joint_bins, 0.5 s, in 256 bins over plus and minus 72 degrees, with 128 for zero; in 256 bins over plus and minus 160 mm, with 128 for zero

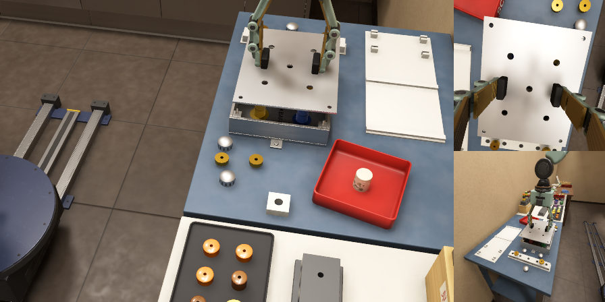R joints -4 53 89 0 37 -86, 907 66 113, 2 0 -100, -100 0 -2, 117. Torso joints 227. Camera 916 -806 782, -10 66 -74, 99 17 1

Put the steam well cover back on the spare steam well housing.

128 128 129 128 126 128 156 128
